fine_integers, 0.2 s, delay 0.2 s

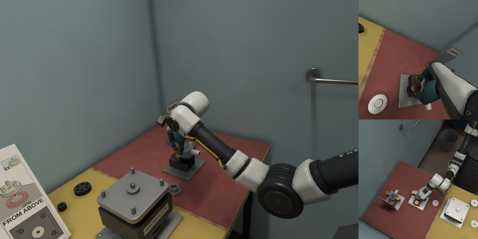R 636 -282 112, 1 1 -100, 89 -46 0, 8, tips 10 30 124, 15 62 125, 7 44 67, -10 40 59, -21 40 54. Base. Camera 232 261 526, 53 -75 -40, -83 -55 -7
63550,-28250,11227,-26795,-16368,-134,819,1008,2971,12367,1539,6177,12489,666,4403,6749,-995,4012,5943,-2092,3957,5393,0,0,0

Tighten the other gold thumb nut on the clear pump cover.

63403,-28501,11209,-27470,-15322,36,0,2008,5871,11167,2134,3327,11207,666,4403,6449,-995,4111,5743,-2092,4057,5193,-1,-2,0
